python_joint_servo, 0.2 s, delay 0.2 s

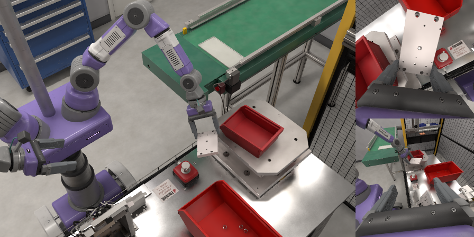R joints -9 4 -14 110 48 67 66, 409 -84 483, 17 87 -46, 99 -13 11, 94. L joints 59 24 26 109 -9 16 102, 462 431 212, 52 -7 -85, -58 -76 -29, 78. Torso joints 302. Camera 1116 -208 1378, -51 39 -76, 63 78 -3
right.servo_j([-0.150, 0.066, -0.241, 1.925, 0.834, 1.169, 1.157])
right.gripper.move(0.094)
left.servo_j([1.034, 0.425, 0.457, 1.900, -0.152, 0.272, 1.787])
left.gripper.move(0.078)
torso.move(0.302)

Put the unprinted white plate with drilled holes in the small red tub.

right.servo_j([-0.150, 0.065, -0.241, 1.924, 0.834, 1.171, 1.159])
left.servo_j([0.936, 0.476, 0.331, 1.584, -0.141, 0.584, 2.037])
left.gripper.move(0.068)
